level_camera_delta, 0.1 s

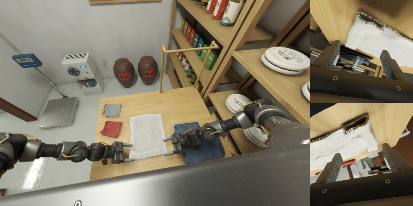R 68 758 194, -76 64 -10, 0 -16 -99, 81. L -146 759 161, 76 64 12, -28 16 95, 81. Base. Head -9 54. Camera 1623, 0 81 58, 100 0 0

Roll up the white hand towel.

R500505499512489504500 L500505500513511499500 E499500
